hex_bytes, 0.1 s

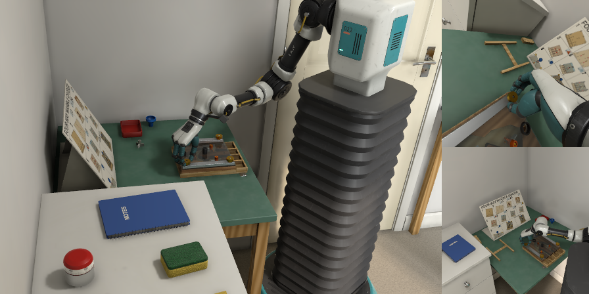R -66 914 1525, 0 100 1, -70 1 -71, 24, tips 15 27 124, 24 66 125, 5 66 125, -10 42 58, -22 41 52. Base. Camera 978, 3 49 87, 100 -6 0

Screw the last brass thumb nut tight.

8057F78037FC7F85C6BC880080080080080080080D80B8008017ED8178007F9816800800800
